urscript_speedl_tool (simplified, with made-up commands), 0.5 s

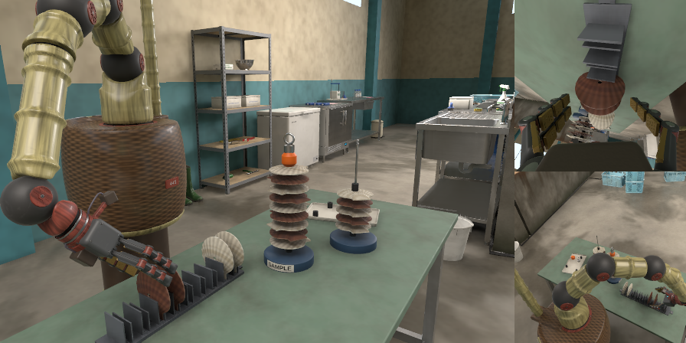R -230 386 704, 54 72 43, -78 25 57, 118. Base. Camera 490, 0 24 97, 100 2 0

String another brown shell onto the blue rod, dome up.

speedl(in_tool([0.048, 0.000, 0.056, 0.00, 0.00, 0.00]), a=5)
rq_move(31)
set_base([0.000, 0.000, 0.000])
